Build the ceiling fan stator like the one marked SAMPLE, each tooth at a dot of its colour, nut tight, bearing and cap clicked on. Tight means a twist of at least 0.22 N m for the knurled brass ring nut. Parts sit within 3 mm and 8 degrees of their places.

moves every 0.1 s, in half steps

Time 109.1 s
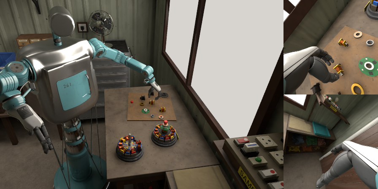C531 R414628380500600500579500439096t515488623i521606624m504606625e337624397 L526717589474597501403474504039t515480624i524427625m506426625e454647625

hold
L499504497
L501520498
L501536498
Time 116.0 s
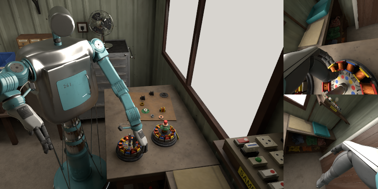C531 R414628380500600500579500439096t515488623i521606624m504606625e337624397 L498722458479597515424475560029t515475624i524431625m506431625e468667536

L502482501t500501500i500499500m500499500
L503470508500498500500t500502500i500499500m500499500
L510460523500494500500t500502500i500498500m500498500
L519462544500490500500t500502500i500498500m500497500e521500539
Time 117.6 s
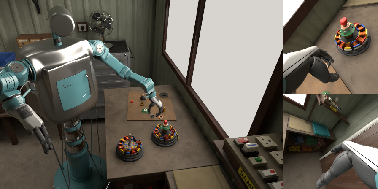C531 R414628380500600500579500439096t515488623i521606624m504606625e337624397 L526714536474596500404474504039t515480624i524426626m506426625e469665594

L566510618501470498500
L568512608501472498500
L561512588502478501500
L552510569502482501500
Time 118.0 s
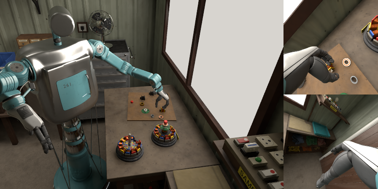C531 R414628380500600500579500439096t515488623i521606624m504606625e337624397 L540717559474596496405473485039t515480624i524426626m506426625e470661601

L537506546501488498500
L524502527501492498500
L511502511
hold
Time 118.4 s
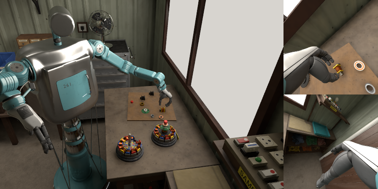C531 R414628380500600500579500439096t515488623i521606624m504606625e337624397 L546718565474596494406474479039t515480624i524426626m506426625e472659601

hold
hold
L498518499
L498538499
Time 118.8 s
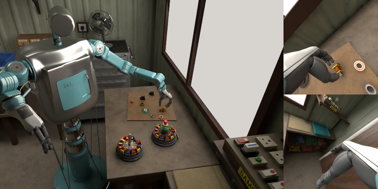C531 R414628380500600500579500439096t515488623i521606624m504606625e337623397 L545720565475597494406474479039t515480624i524426626m506426625e471660600

L499540497500502500500
L501532498
L500518500
hold
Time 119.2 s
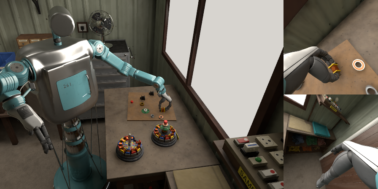C531 R414628380500600500579500439096t515488623i521606624m504606625e337624397 L545726565475597494406474479039t515480624i524426626m506426625e471662598

L500500500
hold
Lt500497500i500504500m500503500
L500502500t500492500i500509500m500508500
Lt500491500i500509500m500509500
Lt500496499i500502499m500501499
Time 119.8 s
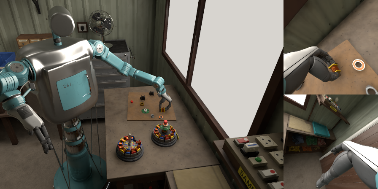C531 R414628380500600500579500439096t515488623i521606624m504606625e337624397 L546726565475597494406474479031t515477625i524432626m506431626e471662598

Lt501490497i499503498m500502498
Lt502484496i499505498m500504498
Li499507498m500506498
Li499508498m500507498
L500500500t501486497
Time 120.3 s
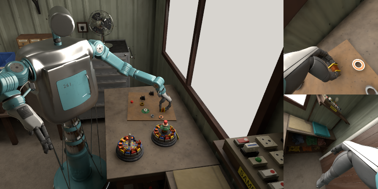C531 R414628380500600500579500439096t515488623i521606624m504606625e337624397 L545726565475597494406474479029t515475624i524431625m507431625e471662598

L499492497
L496480488500498500500
L489462463500492500500
L481446436500486500500
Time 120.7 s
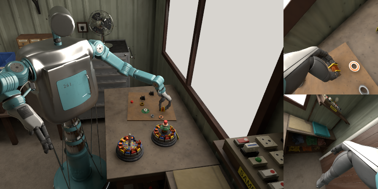C531 R414628380500600500579500439096t515488623i521606624m504606625e337624397 L544720560475597493407474476029t515475624i524431625m507431625e471662598

L469442407500480500500
L458446386501476498500
L448460375502472501500
L444476373502472501500
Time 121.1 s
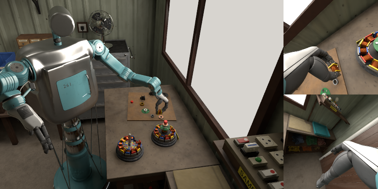C531 R414628380500600500579500439096t515488623i521606624m504606625e337624397 L534710535477597489413475459029t515475624i524431625m507431625e473667585

L439490375500472500500e498526404
L433498378500472500500e490522403
L428500380500472500500e483520400
L427500388500474500500
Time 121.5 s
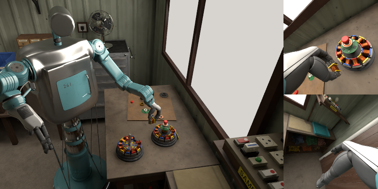C531 R414628380500600500579500439096t515488623i521606624m504606625e337624397 L520710509480597485423475441029t515475624i524431625m507431625e471672564

L445500419500482500500
L466500451500488500500
L475502470500492500500
L477502471500494500500
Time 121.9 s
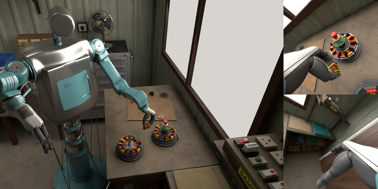C531 R414628380500600500579500439096t515488623i521606624m504606625e337624397 L512710498482597484428476435029t515475624i524431625m507431625e467673552

L478502469500492500500
L477498462498494499500e517484485
L475500462498494499500e566454512
L459512457499486502500e556458495
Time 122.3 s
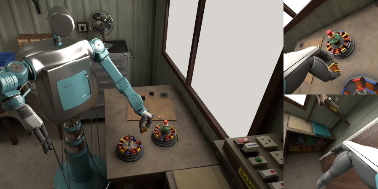C531 R414628380500600500579500439096t515488623i521606624m504606625e337623397 L507710490484597482432476431029t515475624i524431625m507431625e472669549

L441526443501480503500e507482455
L441524439501484503500e486492445
L459516457500488500500e493490460
L482510482e501492483
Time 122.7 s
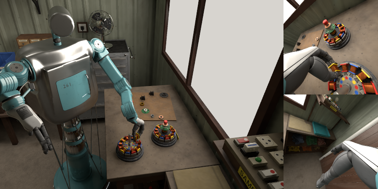C531 R413628380500600500579500439096t515488623i521606624m504606625e337623397 L496715480486597481440476423029t515475624i524431625m507431625e472666540

hold
hold
hold
hold
L500502500
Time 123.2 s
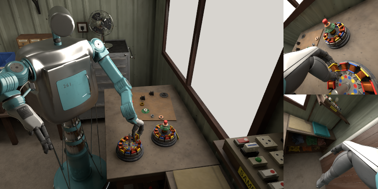C531 R414628380500600500579500439096t515488623i521606624m504606625e337623397 L496715479485597481440476424029t515475624i524431625m507431625e472666540

L498506499498500499500e505498504
L499510497e505498504
L501510498e504498502
L500510500e502500501
